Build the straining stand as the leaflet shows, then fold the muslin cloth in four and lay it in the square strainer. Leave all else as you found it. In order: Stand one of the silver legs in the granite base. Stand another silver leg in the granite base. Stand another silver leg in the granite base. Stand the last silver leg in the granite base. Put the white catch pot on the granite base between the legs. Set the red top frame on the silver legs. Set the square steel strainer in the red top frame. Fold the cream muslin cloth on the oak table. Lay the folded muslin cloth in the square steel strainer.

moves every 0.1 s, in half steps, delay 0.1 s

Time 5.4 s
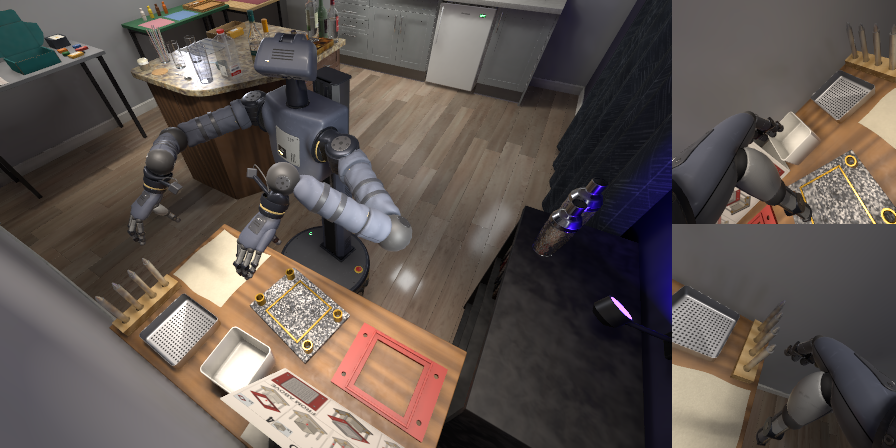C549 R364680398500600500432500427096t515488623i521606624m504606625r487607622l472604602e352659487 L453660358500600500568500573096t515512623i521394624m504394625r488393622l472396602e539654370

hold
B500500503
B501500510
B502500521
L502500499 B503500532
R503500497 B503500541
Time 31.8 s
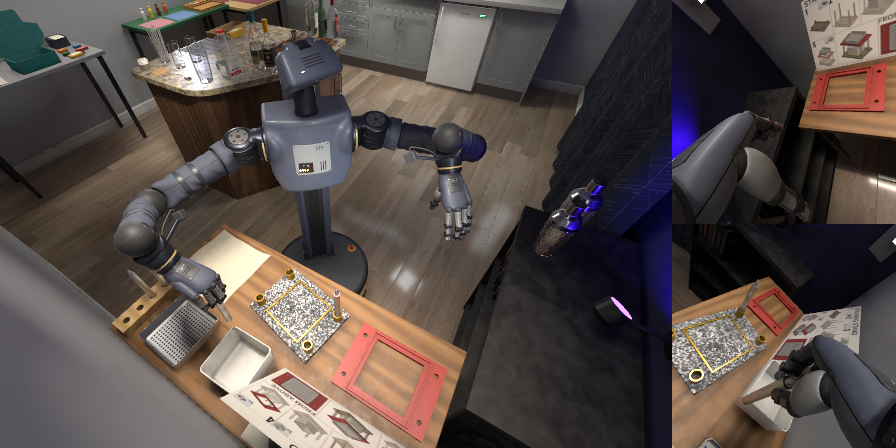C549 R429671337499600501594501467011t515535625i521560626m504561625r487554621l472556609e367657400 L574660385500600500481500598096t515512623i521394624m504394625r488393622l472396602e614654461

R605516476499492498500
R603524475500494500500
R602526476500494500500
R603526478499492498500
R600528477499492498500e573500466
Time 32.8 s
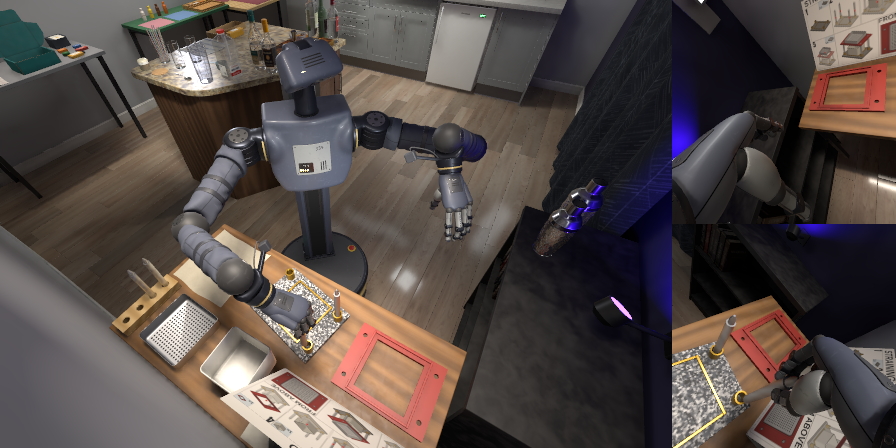C549 R479683325500600500598500479011t515535625i521560626m504561625r487554621l472556609e403660380 L574660385500600500480500598096t515512623i521394624m504394625r488393622l472396602e614654461

R503524500
R498512501
hold
hold
R495502507
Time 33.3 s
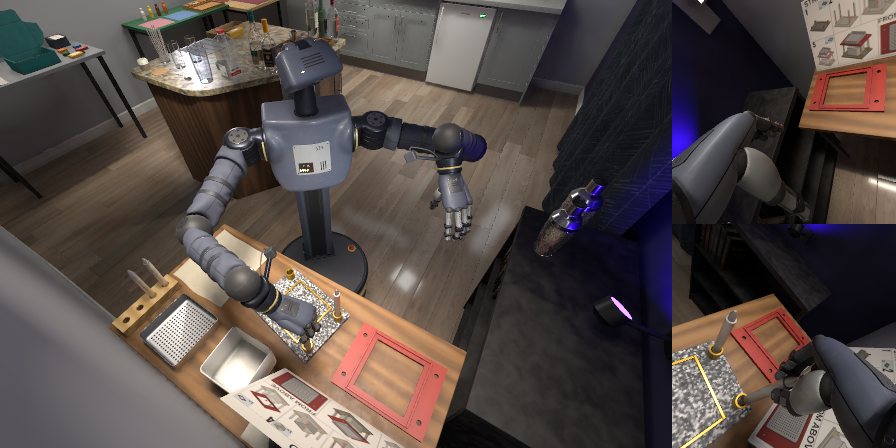C549 R480688324500600501598500479011t515535625i521560626m504561625r487554621l472556609e404662380 L574660385500600500481500598096t515512623i521394624m504394625r487393622l472396602e614654461

R492504509
R492506509
R495508507
R498510504
R500510503
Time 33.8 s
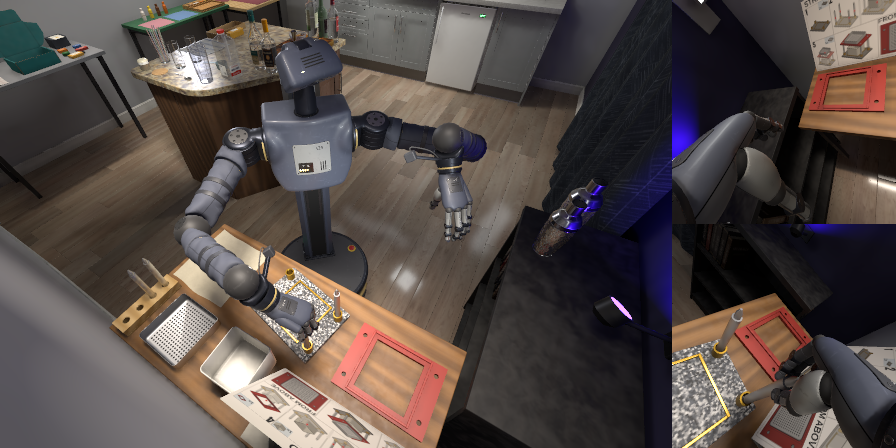C549 R479689326500600501598500479011t515535625i521560626m504561625r487554621l472556609e401663381 L574660385500600500481500598096t515512623i521394624m504394625r487393622l472396602e614654461

hold
R500502500
hold
hold
hold
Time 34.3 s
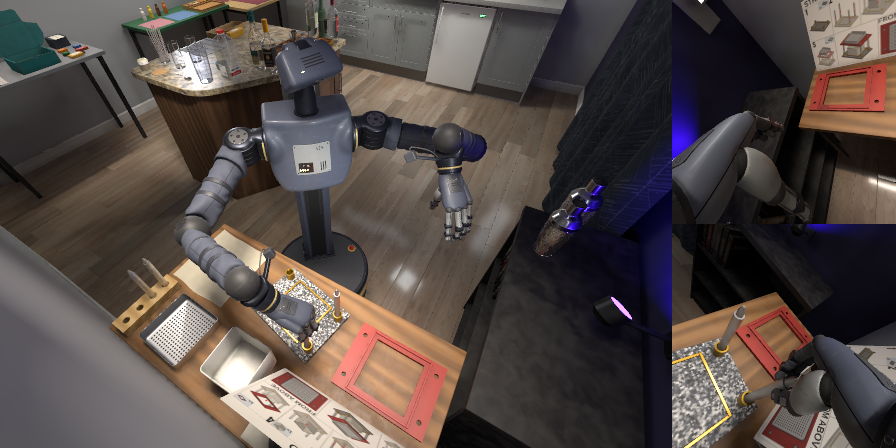C549 R479691326500600501598500479011t515535625i521560626m504561625r487554621l472556609e401664381 L574660385500600500481500598096t515512623i521394624m504394625r488393622l472396602e614654461

R500512500
R499526498
R499532498
R499524498
R500514500
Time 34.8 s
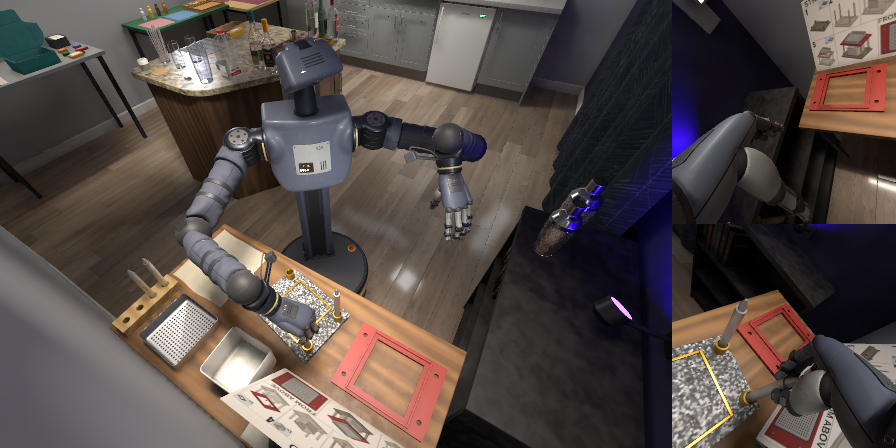C549 R479695326500600501598500479011t515535625i521560626m504561625r487554621l472556609e401666382 L574660385500600500481500598096t515512623i521394624m504394625r487393622l472396602e614654461

hold
hold
Rt500504499i500496499m500499499
Rt500501500i500499500m500499500
Rt500498500i500502500m500502500r500502500l500502500
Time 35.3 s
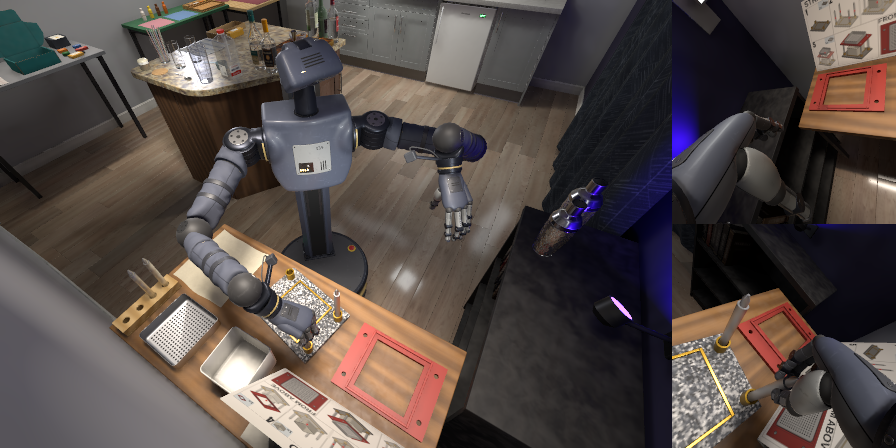C549 R479697326500600501598500479011t515535625i521560626m504561625r487554621l472556609e401667382 L574660385500600500481500598096t515512623i521394624m504394625r488393622l472396602e614654461

Rt500497500i500503500m500503500r500503500l500503500
Rt500496500i500504500m500504500r500505500l500505500
Rt500492500i500507500m500508500r500512500l499511500
Rt500489499i500510499m500510500r500516500l500512500
Rm500506500l500510500
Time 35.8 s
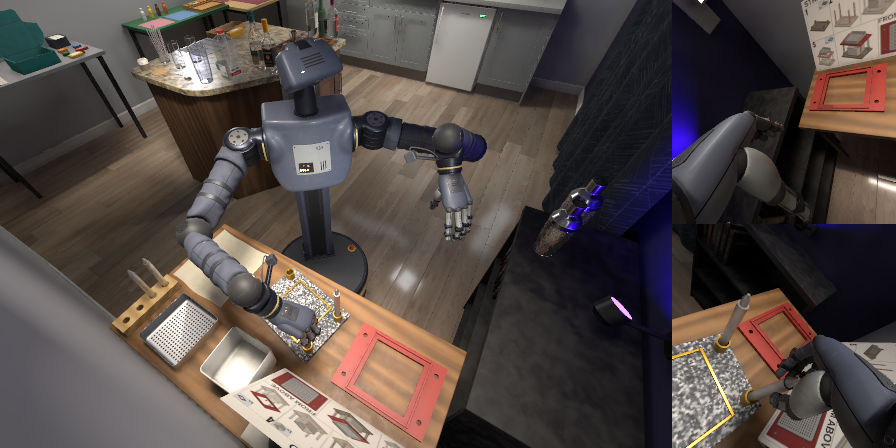C549 R479697326500600501598500479025t515528625i521566626m504568625r487563621l472565609e401667382 L574660385500600500481500598096t515512623i521394624m504394625r488393622l472396602e614654461

Ri500504500l501508500
Ri500501500
hold
hold
R500492500
R500478500t500501500
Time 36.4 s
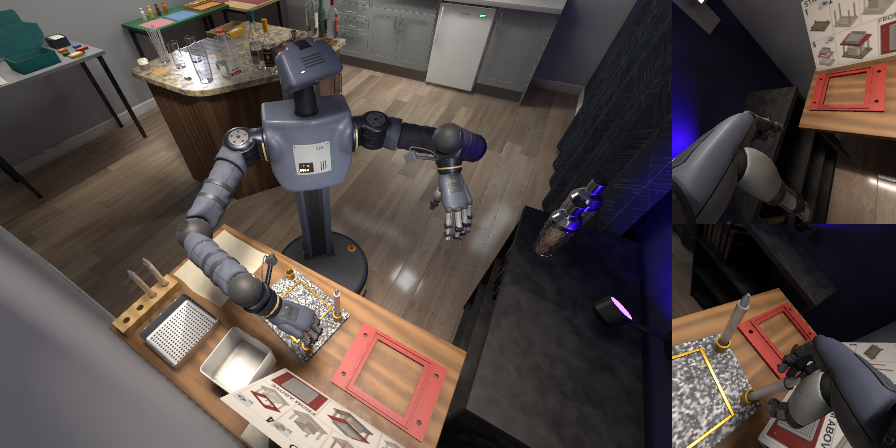C549 R479697326500600501598500479037t515521624i521572625m504572625r487573621l473575609e401667382 L574660385500600500481500598096t515512623i521394624m504394625r487393622l472396602e614654461

R500456500
R500438500
R500428500
R498428501e504456492
R488440505500504500500e489464499
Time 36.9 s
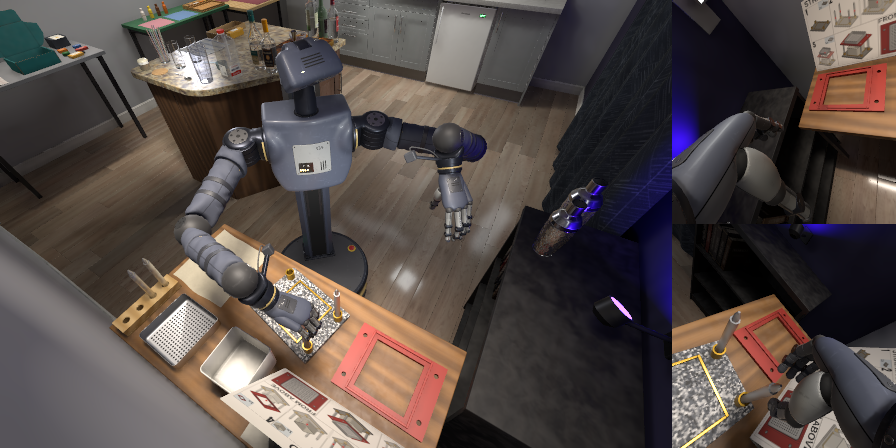C549 R479683326500600500598500479036t515522624i521572625m504572625r487573621l473575609e402659380 L574660385500600500481500598096t515512623i521394624m504394625r488393622l472396602e614654461

R469458510500506500500e474482506
R444476517500506500500
R419488525500506500500
R405496529500506500500
R400498533500506500500
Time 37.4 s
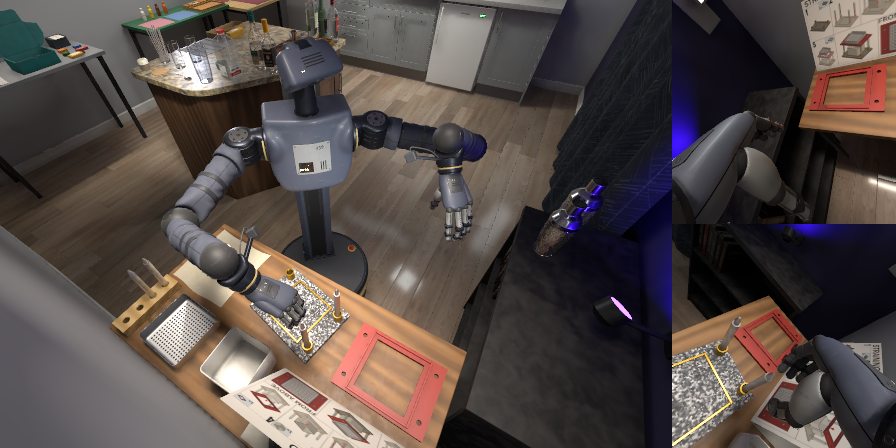C549 R468675329500600500597500475036t515522624i521572625m504572625r487573621l473575609e393657383 L574660385500600500481500598096t515512623i521394624m504394625r488393622l472396602e614654461

R399500534500506500500
R400500533500506500500
R400500533501508502500e423496558
R400500533503508500500e425494564
R399498534502508499500e431494567
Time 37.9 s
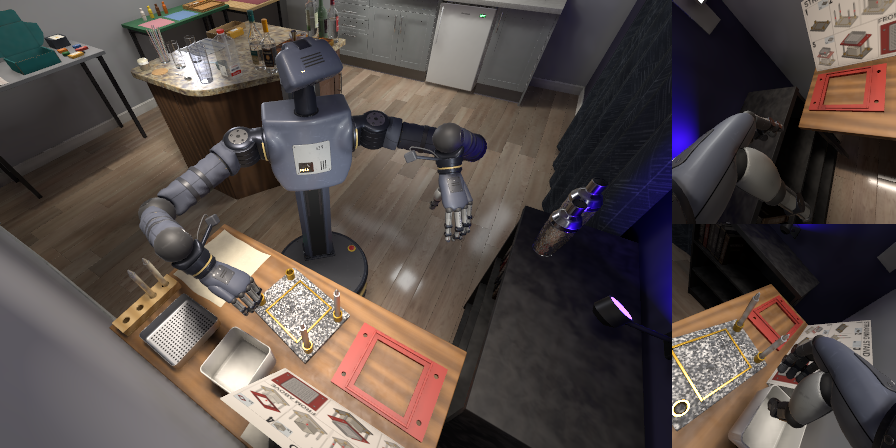C549 R442675338500600499595500469036t515522624i521572625m504572625r487573621l473575609e371659397 L574660385500600500481500598096t515512623i521394624m504394625r487393622l472396602e614654461

R400500533500506500500e438488566
R399500531501506502500
R399500531501506502500
R400500533500508500500
R399500534500508500500
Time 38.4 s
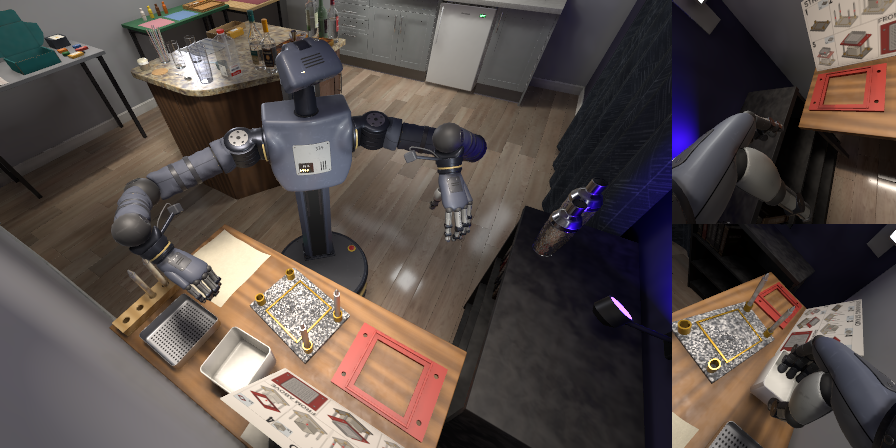C549 R415674347500600500593500463036t515522624i521572625m504572625r487573621l473575609e354656416 L574660385500600500481500598096t515512623i521394624m504394625r487393622l472396602e614654461

R399500534500508500500
R400502533500506500500
R400504530503506500500
R399508531503508500500
R400514533500508500500
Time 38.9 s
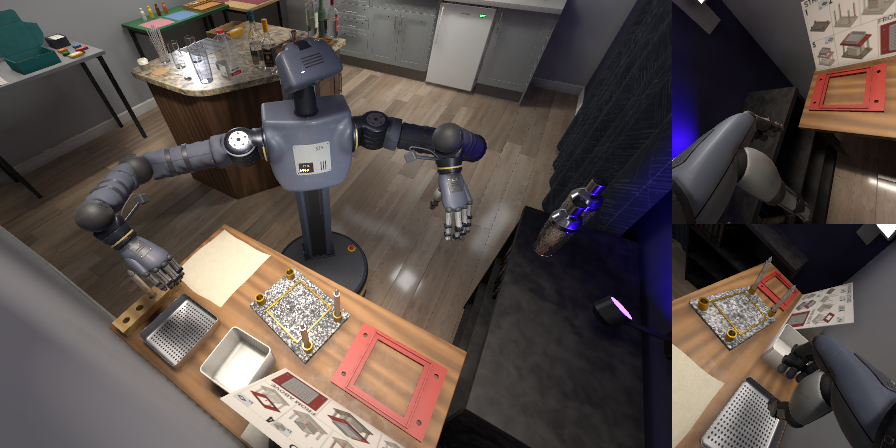C549 R388675355500600500590500457036t515522624i521572625m504572625r487573621l473575609e345649436 L574660385500600500481500598096t515512623i521394624m504394625r488393622l472396602e614654461

R400516533498508501500
R400516533500506500500
R402518531501506502500
R408518529501508502500
R416516527
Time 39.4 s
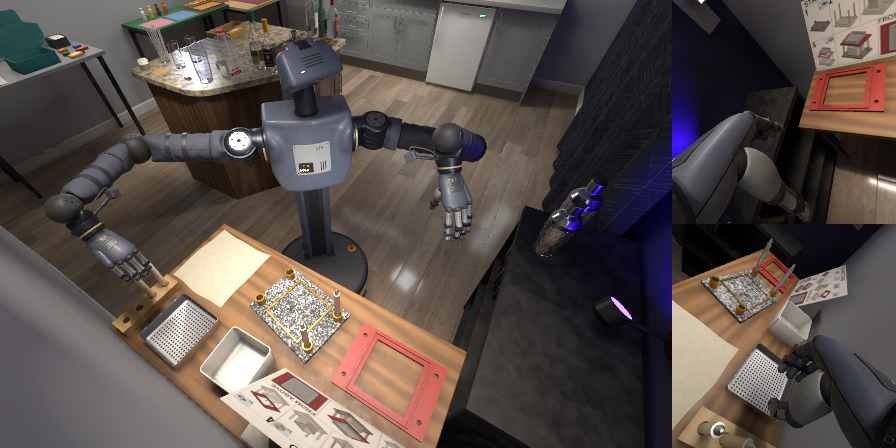C549 R361679364500600500587499451036t515522624i521572625m504572625r487573621l473575609e342641451 L574660385500600500481500598096t515512623i521394624m504394625r487393622l472396602e614654461

R435516522500504500500
R462520513
R484518505
R496510501
hold
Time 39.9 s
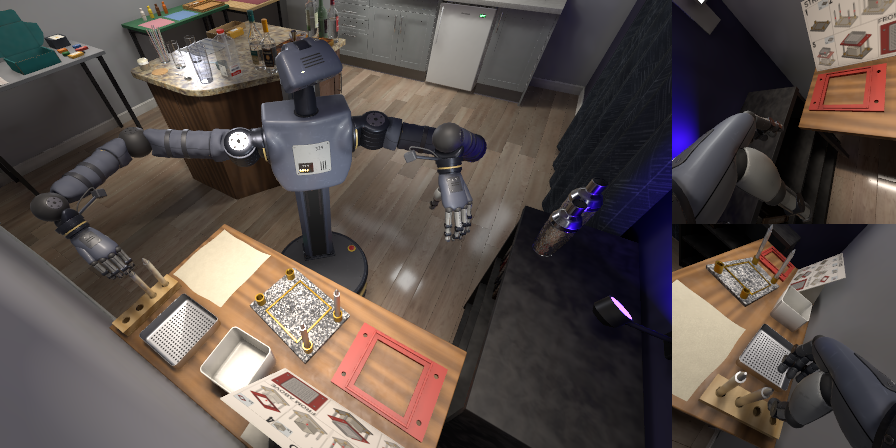C549 R347684369500600500585499448036t515522624i521572625m504572625r487573621l473575609e342639454 L574660385500600500481500598096t515512623i521394624m504394625r487393622l472396602e614654461

hold
R502512499501502502500
R500526497
R502542499
R500550500
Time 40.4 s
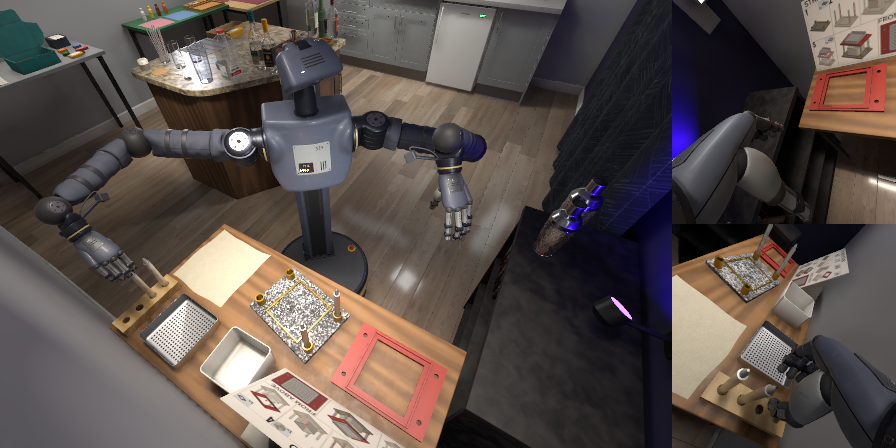C549 R347689368500600500585500447036t515522624i521572625m504572625r487573621l473575609e342639454 L574660385500600500481500598096t515512623i521394624m504394625r488393622l472396602e614654461

R500550500
R500544500
R500532500
R500520500
R501510502
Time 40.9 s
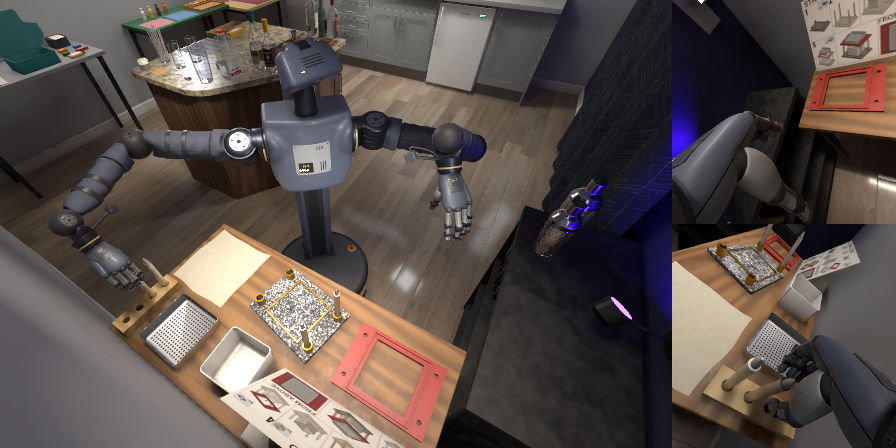C549 R346699368500600500585501447036t515522624i521572625m504572625r487573621l473575609e342639453 L574660385500600500481500598096t515512623i521394624m504394625r488393622l472396602e614654461

hold
hold
hold
Rt500504500i500495500m500495500r500495500l500496500
hold
Rt500504500i500495500m500495500r500495500l500495500
